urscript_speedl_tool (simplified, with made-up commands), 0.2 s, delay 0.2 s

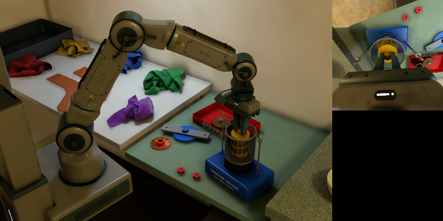R 198 798 1122, 0 100 -1, -60 1 80, 19. Base. Camera 1792, -3 54 84, 100 5 0

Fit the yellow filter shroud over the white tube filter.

speedl(in_tool([-0.001, 0.000, 0.022, 0.00, 0.00, 0.00]), a=5)
rq_move(222)
set_base([0.000, 0.000, 0.00])
